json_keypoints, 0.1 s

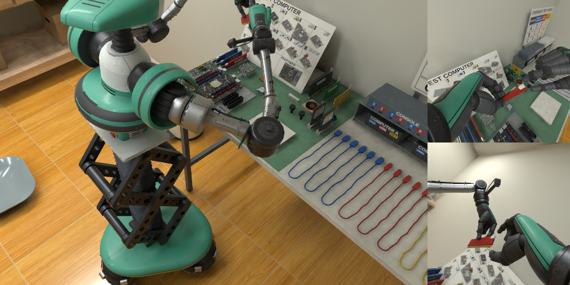R 527 -62 1216, 56 61 -56, 30 48 83, 30, tips 15 16 124, 15 78 126, 6 43 74, -10 40 66, -22 39 59. L 564 11 1183, -25 -51 -82, -91 41 2, 1, tips 15 -39 124, 24 -54 125, 6 -55 124, -10 -43 56, -22 -41 51. Base. Camera -420 -956 1964, 43 52 -74, 76 -65 -1
{"right": {"points": [459.8, -135.1, 1283.1, 519.7, -73.8, 1195.5, 534.8, -50.1, 1236.4], "thumb": [14.8, 16.2, 124.2], "index": [15.2, 78.2, 125.9], "middle": [6.4, 43.4, 73.9], "ring": [-9.5, 40.4, 65.8], "little": [-21.6, 39.2, 59.2]}, "left": {"points": [593.9, 72.4, 1281.7, 554.3, 15.0, 1183.5, 573.5, 6.4, 1183.1], "thumb": [14.7, -38.7, 123.9], "index": [23.8, -54.4, 125.4], "middle": [6.4, -55.0, 124.5], "ring": [-9.9, -42.9, 55.8], "little": [-21.7, -41.5, 51.1]}, "base": [0.0, 0.0, 0.000]}

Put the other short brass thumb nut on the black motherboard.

{"right": {"points": [463.0, -128.9, 1277.6, 522.9, -67.6, 1190.2, 538.0, -44.0, 1231.0], "thumb": [15.0, 16.1, 125.0], "index": [15.2, 78.0, 125.9], "middle": [6.3, 43.4, 73.6], "ring": [-9.5, 40.0, 65.2], "little": [-21.2, 39.1, 58.8]}, "left": {"points": [593.8, 72.3, 1281.9, 554.6, 14.7, 1183.7, 572.9, 6.5, 1183.3], "thumb": [16.0, -53.9, 118.0], "index": [22.0, -46.3, 122.3], "middle": [5.7, -47.3, 120.7], "ring": [-10.0, -43.1, 55.4], "little": [-21.0, -40.6, 51.8]}, "base": [0.0, 0.1, 0.000]}
